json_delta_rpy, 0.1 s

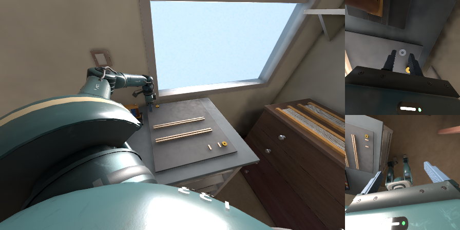R 390 -146 473, 0 0 -100, 0 -100 0, 110. L 410 638 38, -1 0 -100, 51 86 0, 34. Base. Head 47 42. Camera 86 61 552, 51 54 -67, 73 -68 0

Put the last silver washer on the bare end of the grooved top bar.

{"left": {"position": {"x": 0.0, "y": 0.0, "z": -1.0}}}
